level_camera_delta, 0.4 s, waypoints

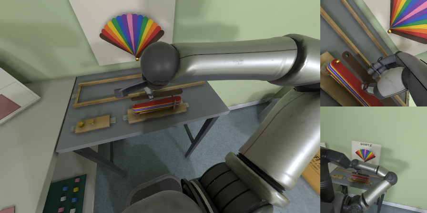R -35 290 274, 1 100 0, -25 0 97, 15, tips 13 26 104, 20 54 105, 5 54 105, -8 36 47. Base. Camera 388, 0 79 61, 100 0 0

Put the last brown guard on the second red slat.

R499508498500500500485t501513496i500495499m500493497r500500500
